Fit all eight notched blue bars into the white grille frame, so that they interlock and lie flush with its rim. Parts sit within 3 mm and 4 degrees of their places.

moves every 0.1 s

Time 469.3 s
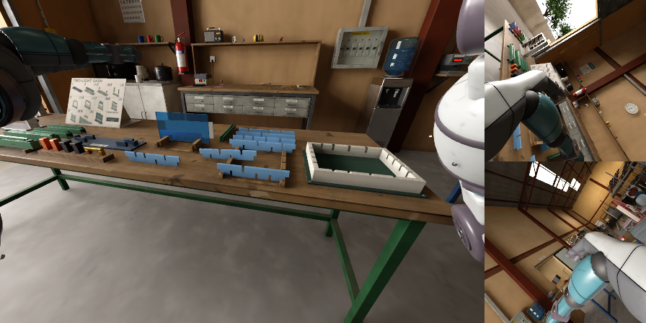C528 R603463332538485591586470459119t521486652i530630654m506630655e628570310 L440493334544490589590505457119t521513652i530370654m506370654e377594259 E482528

hold
R500499500e496502502 L500499500e504502502
R500496499e486505506 L500495499e513505505
R500492499e476507510 L501491499e522507507
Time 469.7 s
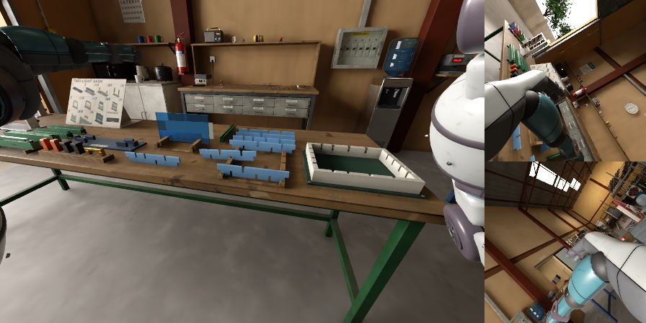C528 R603463332538485591586469460119t521486652i530630654m506630655e626572312 L439493334544490589590504457119t521513652i530370654m506370654e379596261 E482528

R500488499e473505509 L501487499e525504506
R500484499e473501507 L501484499e525500503
R501480499501500500500e474497504 L501479499501500500500e525495501
R501477499e473494503 L500476499e526492501
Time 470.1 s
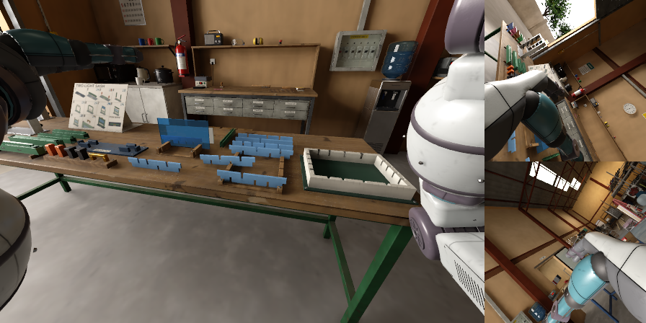C528 R602464334537485591586470460119t521486652i530630654m506630655e614581318 L439493337544490589590505456119t521513652i530370654m506370654e389604265 E482528

R500475499e471490504 L500474499e526488503
R500473500e471486505 L501473500e525485504
R500476500e477487501 L501476500e520485500
R500478500e481487498 L500478500e518485498
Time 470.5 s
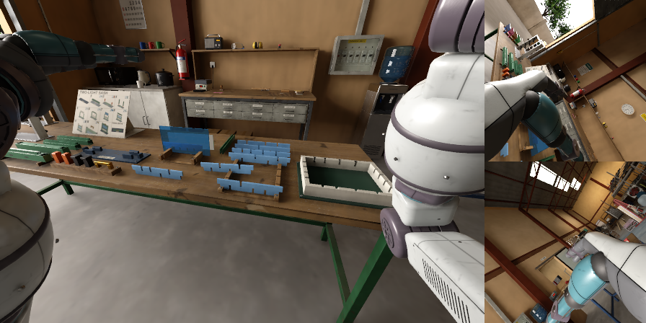C528 R601464337537485591586470460119t521486652i530630654m506630655e601586323 L438494340544490589590505456119t521513652i530370654m506370654e397609270 E482528

R500479500e483487497 L500478499e516485497
R500478500e483486497 L500478500e515484497
R500478500e484485497 L500478500e515483497
R500479500e486486496 L500479501e514484496
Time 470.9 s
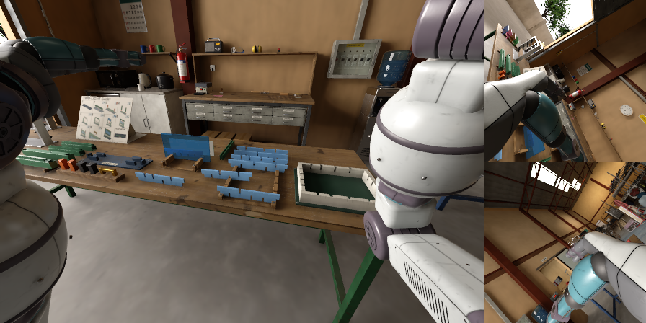C528 R600465340538484591586470459119t521486652i530630654m506630655e593590325 L437495343544490589590505457119t521513652i530370654m506370654e403612271 E482528

R500479500e485485496 L500479500e514483496
R500478501e484484497 L500478500e513482497
R500478501e485484497 L500478500e513482497
R499478500e485483497 L500477500e513481498
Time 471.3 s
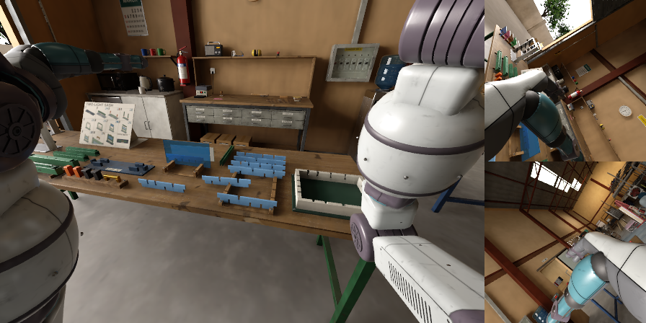C528 R599466343538484591586470459119t521486652i530630654m506630655e586594326 L436496346544490589590505457119t521513652i530370654m506370654e407615273 E482528

R499477500e484482498 L500477500e513481499
R500478500e485483498 L500478500e512481499
R500478501e485482498 L500477501e513481500
R500478501e486482498 L500478501e512481499
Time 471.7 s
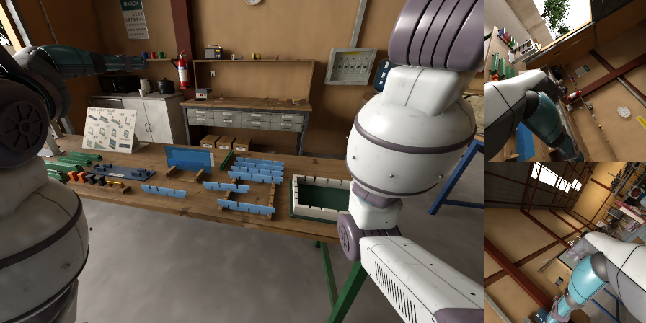C528 R598467346538484591586470459119t521486652i530630654m506630655e579596328 L435496348544490589590505457119t521513652i530370654m506370654e411617275 E482528

R500477501e485481498 L501477500e512480500
R500477500e484481499 L500477500e512480501
R500478500e485481499 L500477500e512481501
R500478500e485481499 L500478500e512481501
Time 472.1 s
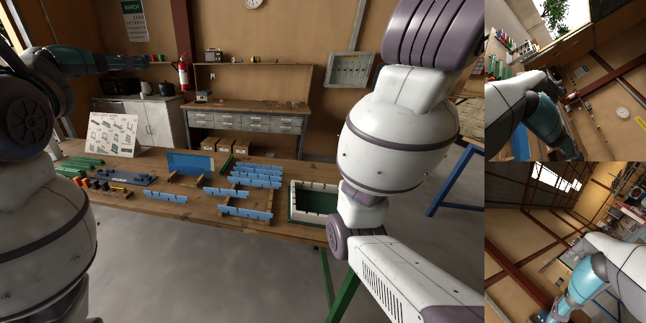C528 R598467348538484591586470459119t521486652i530630654m506630655e572597330 L434496351543490589590505457119t521513652i530370654m506370654e416618278 E482528

R500479500e486482498 L500479500e511481500
R500478500e486481498 L500478500e511480500
R500478500e486481497 L500478500e511481500
R500477500e484479498 L501476500e513479501
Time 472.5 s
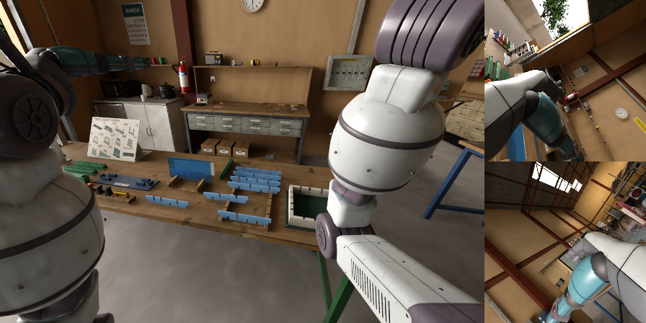C528 R597467350538484591586470459119t521486652i530630654m506630655e565599331 L434496353544490589590505457119t521513652i530370654m506370654e419619280 E482528

R500478500e484480497 L500477500e513479500
R500477500e484479497 L500476500e512479499
R500476500e482479496 L500476500e514479499
R500475500e480477496 L500475500e516477500
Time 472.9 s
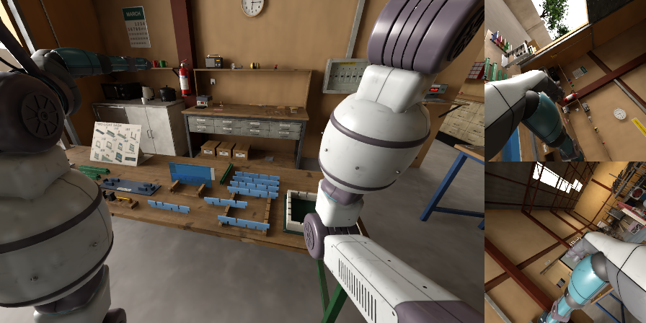C528 R596467353538484591586470459119t521486652i530630654m506630655e558600332 L433497355544490589590505457119t521513652i530370654m506370654e424620282 E482528

R500476500e479478495 L500476500500500500500e516478499
R499477500e478478494 L500477500e517479498
R499480501e478481491 L500479500e518480496
R500483501e480484488 L500483500e518483492
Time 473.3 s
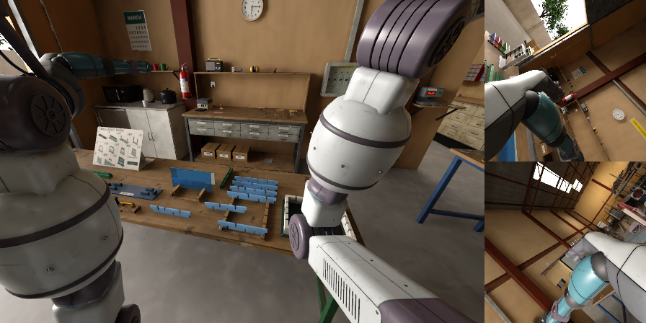C528 R595469356538484591586470459119t521486652i530630654m506630655e548602333 L432498359544490589590505457119t521513652i530370654m506370654e430622285 E482528

R500488501e480488487 L500488501e518487491
R500492501e479491490 L500493501e518491494
R499497503e479495494 L500497502e518496499
R499499503e483497498 L500499502e513498502
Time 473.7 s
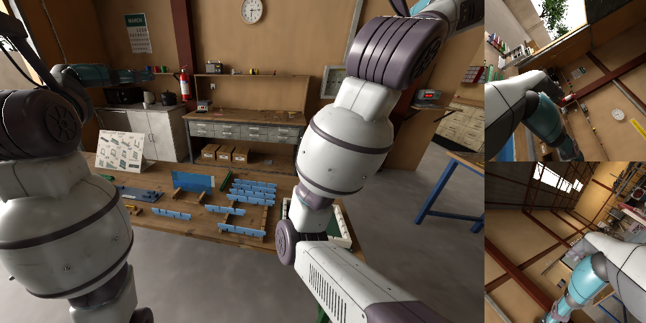C527 R594472359538485591586470459119t521486652i530630654m506630655e539604331 L431502362544490589590505457119t521513652i530370654m506370654e436624285 E482528

R499499501500500500500e491498500 L500500501e507499502
L500499500500500500500
R501498498
hold
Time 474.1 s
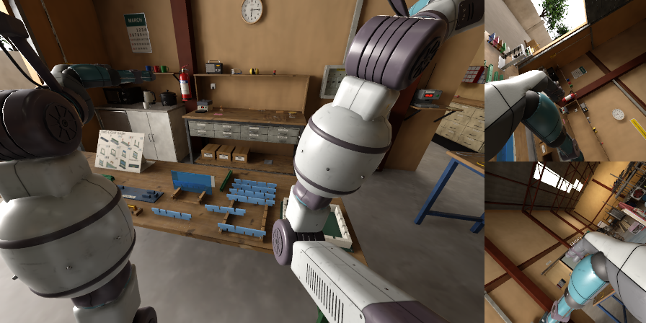C527 R594472359538485591586470459119t521486652i530630654m506630655e536604331 L431502362544490589590504457119t521513652i530370654m506370654e438624285 E482528

hold
B503502496
B507506490
B511511482
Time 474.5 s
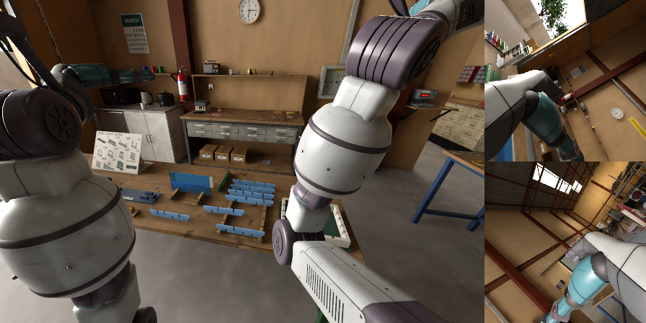C527 R594472359538485591586470459119t521486652i530630654m506630655e536604331 L431502362544490589590505457119t521513652i530370654m506370654e438624285 E482528

B515515476
B519518470
B524521465
B528524459
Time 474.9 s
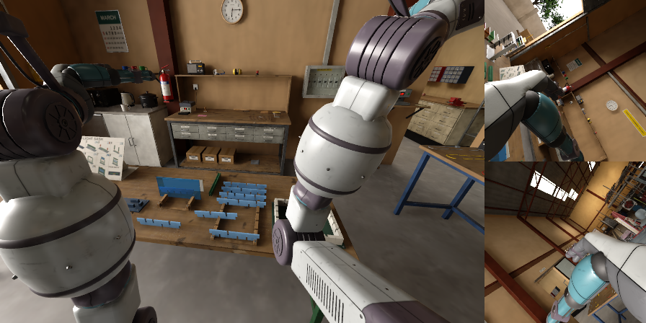C527 R594472359538485591586470459119t521486652i530630654m506630655e536604331 L431502362544490589590505457119t521513652i530370654m506370654e438624285 E482528

B531527453
B534530448
B537532444
B539534441
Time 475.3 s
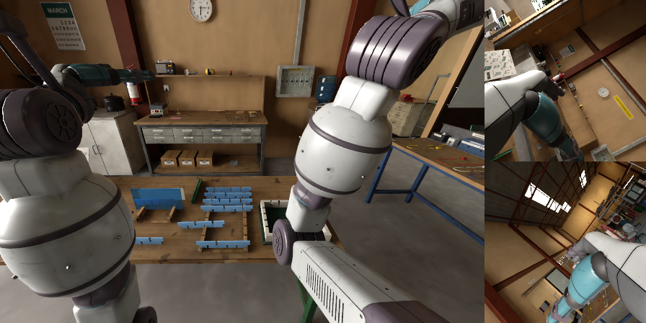C527 R594472359537484591586470460119t521486652i530630654m506630655e536604331 L431502362544490589590505457119t521513652i530370654m506370654e439624283 E482528

B541535438
B543536436
B544537434
L500500501 B545538433
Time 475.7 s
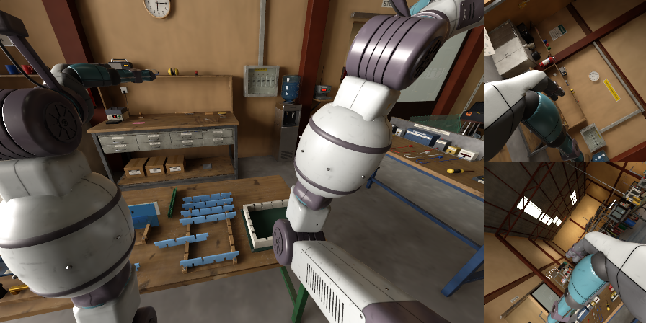C527 R594472359537485591586470460119t521486652i530630654m506630655e536604330 L431502362544490589590505457119t521513652i530370654m506370654e439624282 E482528

B545538433
B545538433
B544538434
B543537435
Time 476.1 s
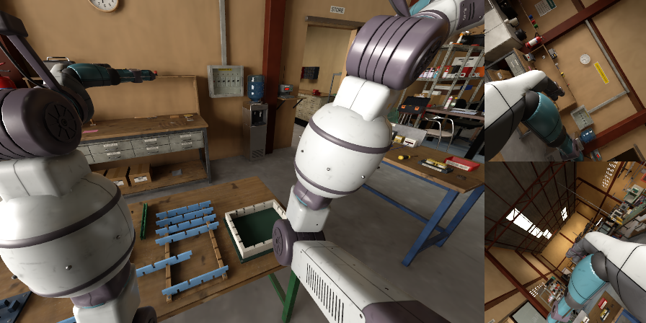C527 R594472359537485591586470460119t521486652i530630654m506630655e536604330 L431502362544490589590505457119t521513652i530370654m506370654e439624282 E482528

B541535438
B539533441
B537532445
B534530449
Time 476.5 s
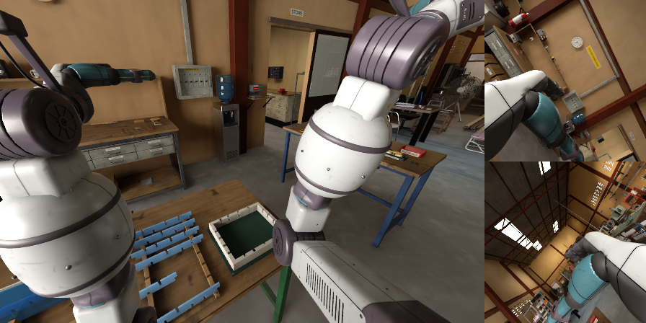C528 R594472359537485591586470460119t521486652i530630654m506630655e536604330 L431502362544490589590505457119t521513652i530370654m506370654e439624283 E482528

B530527454
B527524459
B523520465
B519517470
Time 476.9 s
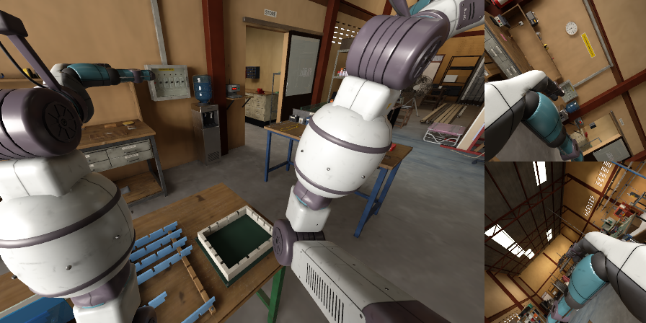C528 R594472359537485591586470460119t521486652i530630654m506630655e537604331 L431502362544490589590504457119t521513652i530370654m506370654e438624285 E482528

B515514477
B511510483
B506506490
hold
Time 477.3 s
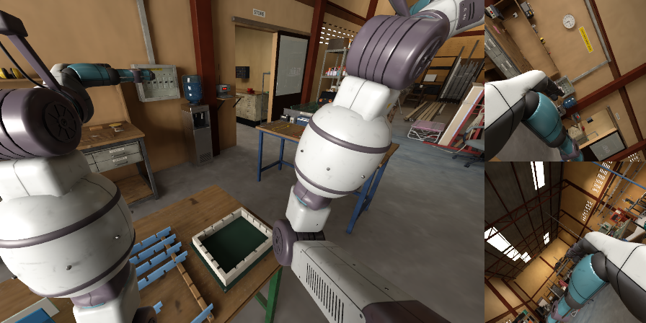C528 R594472359538485591586470459119t521486652i530630654m506630655e537604331 L431502362544490589590504457119t521513652i530370654m506370654e438624285 E482528

hold
hold
hold
hold
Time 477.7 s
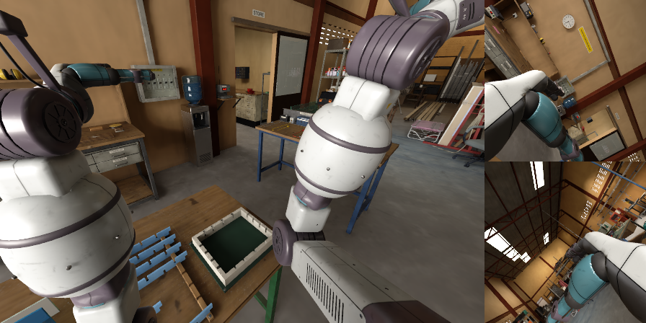C527 R594472359538485591586470459119t521486652i530630654m506630655e536604331 L431502362544490589590505457119t521513652i530370654m506370654e438624285 E482528

hold
E512508
E538525
E572547
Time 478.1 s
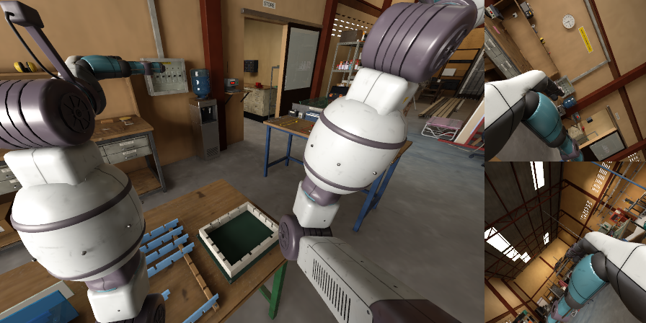C530 R604471352544485588583470453119t521486652i530630654m506630655e544602328 L441501367550490586587505450119t521513652i530370654m506370654e442622290 E486530

E603568
E622580
E622580
E603567
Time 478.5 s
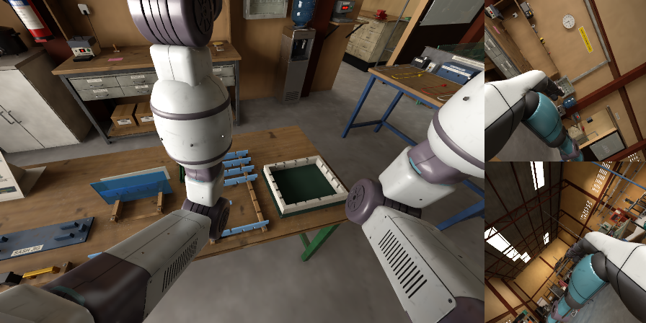C548 R650464294580485558552470420119t521486652i530630654m506630655e586595300 L512493381584490554554505416119t521513652i530370654m506370654e478615312 E514548

E569545
hold
hold
hold
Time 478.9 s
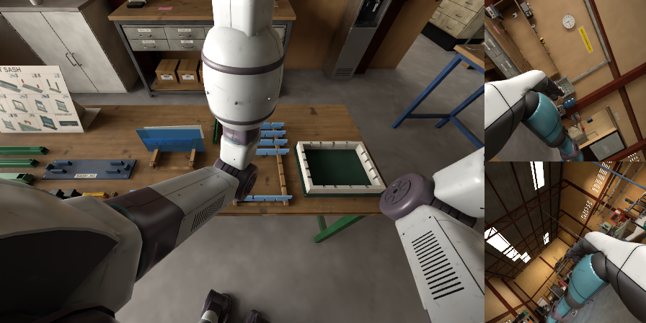C555 R659461268589485543538470412119t521486652i530630654m506630655e597593285 L539491378592490538539505408119t521513652i530370654m506370654e493613316 E524555

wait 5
Li501500500m501500500
Li503500500m502500500
Li503500500m503500500
Li503499500
hold
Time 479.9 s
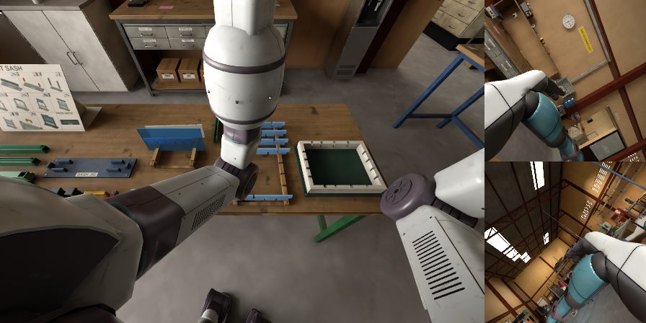C555 R659461267589485543537470412119t521486652i530630654m506630655e598593285 L539491378592490538538505408119t521514652i534370654m509370654e493613316 E524555

hold
hold
L499507500498500503500t500499500i500504501m500501500e485500509
L497515501495500506500t500496501i500507501m500504500e469499518
L495524502492499510500t500493501i500509501m500508500e454496527
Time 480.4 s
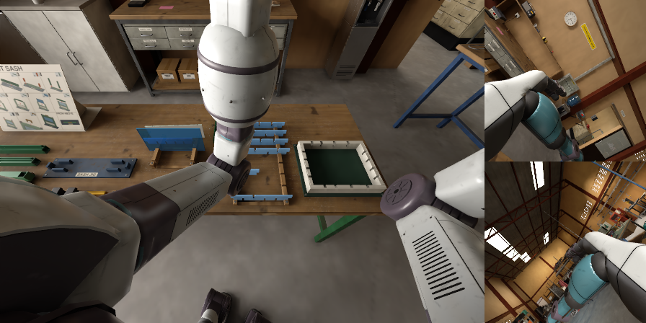C555 R659461267589485543537470412119t521486652i530630654m506630655e597593285 L538495378592496538538502408117t522511652i534376655m509372654e487613319 E524555

L493531503490499513500t500491501i500510500m500510500e446492531
L493536504488500515500t500489501i500510500m500511500e441488532
L493537504487501516500t500489500i500510500m500511500e444484529
L493537503487501517500t500489500i500510500m500511500e459484521
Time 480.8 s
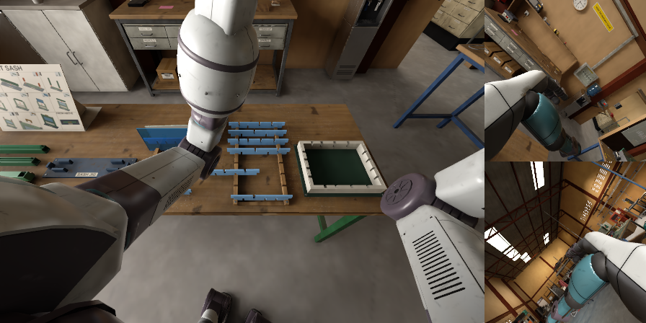C555 R659461267589484543537470412119t521486652i530630654m506630655e598593285 L536511379590521538539495408090t522498653i534389655m509386654e466609331 E524555

L494538503487501517500t500490500i500511500m500511500e477489513
L495538504487502517500t500490500i500511500m500511500e488493508
L495538505487503517500t500490500i500511500m500511500e490494506
L495537505487503517500t500490500i500511500m500511500e490493506
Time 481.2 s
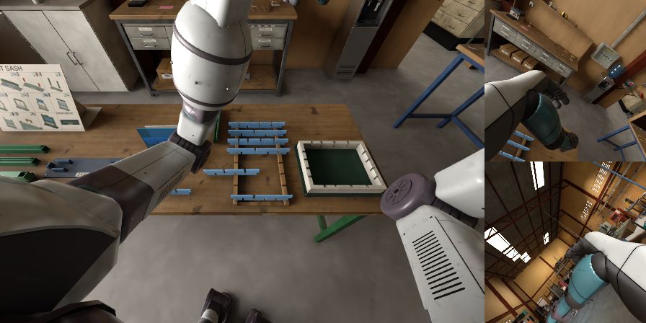C555 R659461267589485543537470412119t521486652i530630654m506630655e598593285 L533528381583547529539488409063t522485653i534403655m509400655e458606334 E524555

L495537505487504516500t500490500i500511500m500511500e487493507
L495538505487504516500t500491500i500511500m500511500e465484515
L494539505488504517500t500491500i500511500m500511500e444472521
L493538506488505517500t500490500i500506500m500511500e440466521
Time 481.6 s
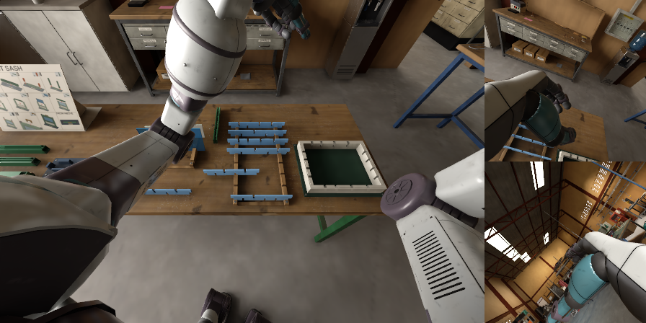C555 R659461267589485543537470412119t521486652i530630654m506630655e598593285 L531545382571569515537481409038t522474654i534417655m509414655e444600339 E524555

L493539506488506516500t500490500i500506500m500505500e451469515
L494539506489507516500t500491500m500505500e462474511
L496539505490507516500t500494499i499506499m500504499e471477509
L496539505490508516500t500500499i500501500m500501500e478479507
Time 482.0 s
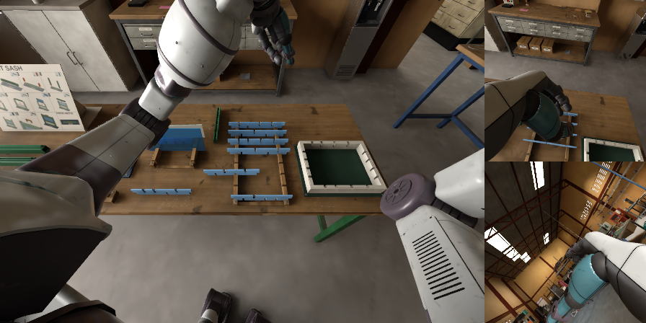C555 R659461267589485543537470412119t521486652i530630654m506630655e598593285 L529561383554584497534475409022t522464653i533422655m509421654e428589344 E524555

L496540505490508516500t500499500m501500500e482480506
L496539506492509516500e482476507
L496541505493509516500i500499500e482473509
L496540504494510516500e485470509
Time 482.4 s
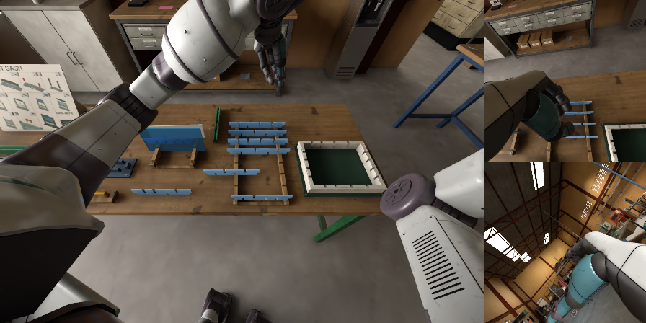C555 R659461267589485543537470412119t521486652i530630654m506630655e598593285 L526579384531593481529472409023t522464653i534421655m510420654e421579347 E524555

L496540504495510517500m499500500e489470509
L497539504497510517500e493469509
L497541503498510517500e497471508
L496541504500511516500e501472508
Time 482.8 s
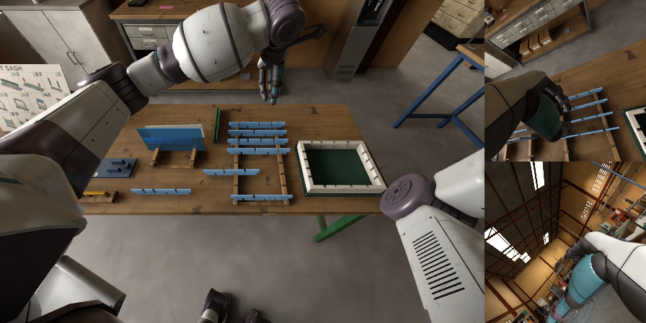C555 R659461268589485543537470412119t521486652i530630654m506630655e598593285 L524596385504597474522474406023t522464653i534421655m509420654e418567351 E524555

L496540503501511516500e505473508
L496542502502510517500e510475508
L497540502503510517500e515483507
L497541502504509517500e518496504
